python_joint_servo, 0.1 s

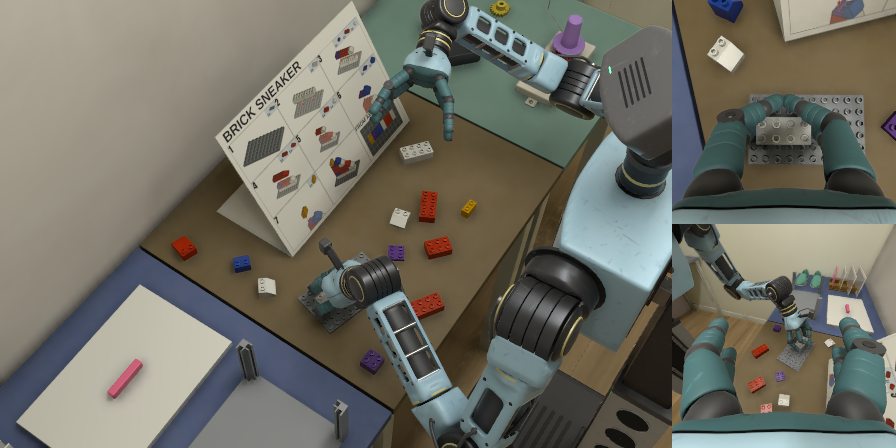R joints 40 25 -22 94 111 -92 31, 443 -37 295, -29 92 -28, 95 31 3, 112, tips 19 -66 131, 19 66 131, -19 66 131, -19 -66 131. L joints -6 26 -13 126 -162 77 -79, 460 197 41, 54 -14 -83, -26 -97 0, 0, tips 19 6 130, 19 -7 131, -19 -38 131, -19 38 131. Torso joints 722. Base. Camera -39 832 1446, 34 -45 -83, -82 -58 -2
right.servo_j([0.703, 0.428, -0.383, 1.643, 1.941, -1.602, 0.543])
right.gripper.move(0.112)
right.move_thumb(0.019, -0.066, 0.131)
right.move_index(0.019, 0.066, 0.131)
right.move_middle(-0.019, 0.066, 0.131)
right.move_ring(-0.019, -0.066, 0.131)
left.servo_j([-0.106, 0.450, -0.230, 2.192, -2.821, 1.352, -1.380])
left.gripper.move(0.000)
left.move_thumb(0.019, 0.006, 0.130)
left.move_index(0.019, -0.007, 0.131)
left.move_middle(-0.019, -0.038, 0.131)
left.move_ring(-0.019, 0.038, 0.131)
torso.move(0.722)
base.move(0.000, 0.000, 0.000)

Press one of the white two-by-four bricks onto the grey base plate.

left.servo_j([-0.108, 0.451, -0.229, 2.186, -2.819, 1.344, -1.382])
left.move_thumb(0.019, 0.004, 0.130)
left.move_index(0.019, -0.004, 0.129)
left.move_middle(-0.019, -0.031, 0.131)
left.move_ring(-0.019, 0.031, 0.131)
